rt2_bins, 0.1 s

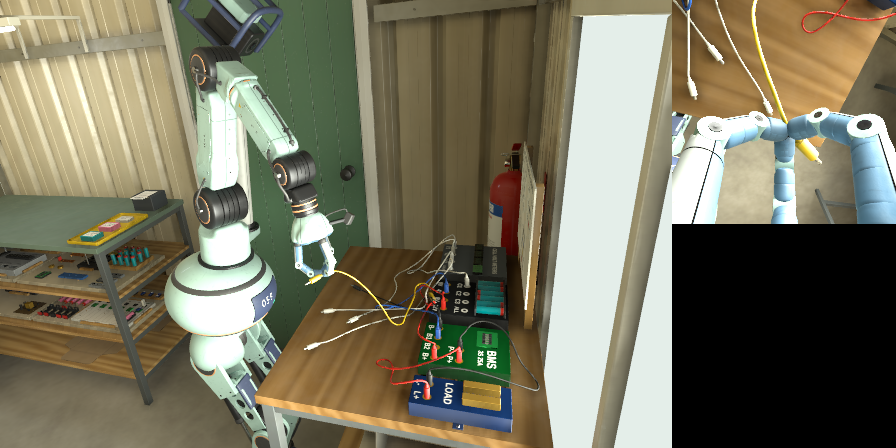R 353 -182 204, 21 -10 -97, -14 -99 7, 0, tips 0 -4 134, 9 6 133, -6 4 135. Base. Camera 714 -1020 711, -33 86 -39, 94 32 -9

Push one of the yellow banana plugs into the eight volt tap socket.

0 132 137 152 118 121 151 255 128 129 127 127 128 127 130 127 127 128 128 128
